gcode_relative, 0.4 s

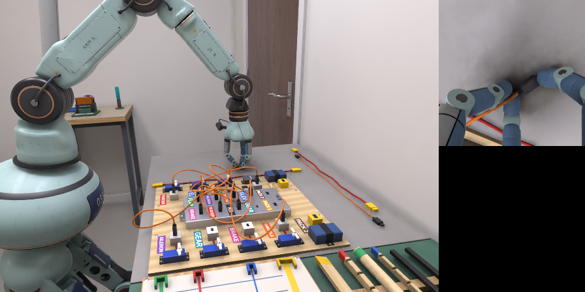R 499 15 15, 0 0 -100, 100 6 0, 21, tips 0 -9 147, 32 19 146, -7 4 147. Base. Camera 302 -831 367, 15 94 -31, 98 -17 -4

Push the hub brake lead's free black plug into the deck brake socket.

G91 G1 X-0.3 Y-0.9 Z9.0 A3.2 B-1.9 C-1.0 S19.2
M100 (index) 0.7 -0.9 0.7
